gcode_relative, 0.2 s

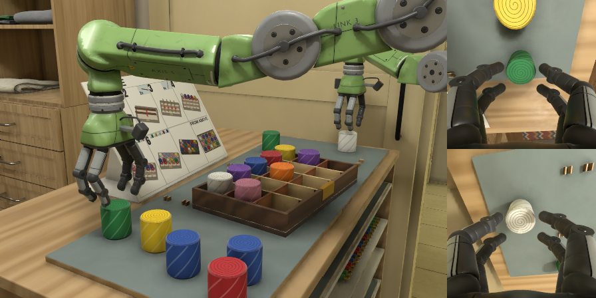R 443 -423 100, 0 0 -100, 10 99 0, 50, tips 18 -33 146, 18 33 146, -18 33 146, -18 -33 146. L 658 358 99, 0 -1 -100, 10 99 -1, 49, tips 18 32 146, 18 -33 146, -18 -33 146, -18 33 146. Base. Camera 110 889 386, 49 -83 -27, -86 -51 0

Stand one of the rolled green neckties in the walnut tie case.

T1 G91 G1 X0.0 Y0.0 Z0.0 A0.0 B0.0 C0.0 S49.9
T2 G91 G1 X0.3 Y0.2 Z-2.2 A0.0 B0.0 C0.0 S51.9
T2 M100 (thumb) -0.7 1.9 0.0
T2 M100 (index) 0.0 -1.4 0.0
T2 M100 (middle) 0.0 -2.7 0.0
T2 M100 (ring) 0.0 1.9 0.0
